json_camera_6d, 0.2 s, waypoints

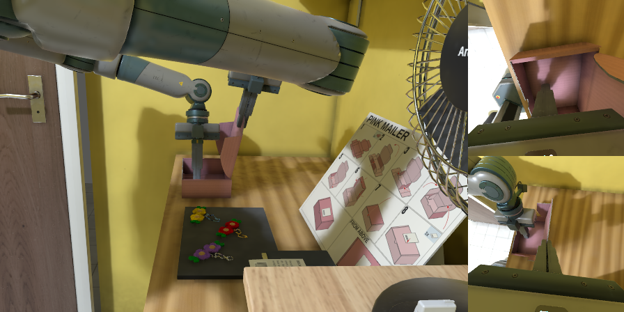R 22 -93 1024, -22 73 65, 98 14 17, 1. L -110 70 1107, -1 100 1, 99 1 13, 0. Base. Camera 416, 5 -95 -30
{"right": {"position": [0.022, -0.093, 1.024], "rotation": [-0.031, -0.669, 0.743, 0.976, 0.140, 0.167], "gripper": 0.001}, "left": {"position": [-0.110, 0.070, 1.107], "rotation": [-0.129, -0.007, 0.992, 0.992, 0.011, 0.129], "gripper": 0.000}, "base": [0.000, 0.000, 0.000]}

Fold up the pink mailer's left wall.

{"right": {"position": [0.053, -0.072, 1.035], "rotation": [-0.225, -0.654, 0.722, 0.953, -0.304, 0.022], "gripper": 0.000}, "left": {"position": [-0.110, 0.076, 1.109], "rotation": [-0.113, -0.007, 0.994, 0.993, 0.012, 0.113], "gripper": 0.000}, "base": [0.000, 0.000, 0.000]}
